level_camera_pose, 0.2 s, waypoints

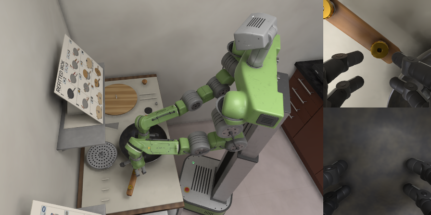R -81 1297 731, -1 100 0, -1 0 -100, 71, tips 18 -43 146, 18 43 146, -18 42 146, -18 -44 146. L -102 1199 527, 0 100 0, -42 0 91, 34, tips 18 25 147, 18 -25 147, -18 -25 147, -18 25 147. Base. Camera 1327, 2 78 63, 100 -2 0
R480824433499600500499500400071t500500500i500500500m500500500r500500500 L475800382500600500458500591034t500500500i500500500m500500500r500500500 B500500500

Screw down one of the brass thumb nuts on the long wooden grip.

R481827433500600500499500400070i500501500m500501500r500500502 L474801382500600500458500591034
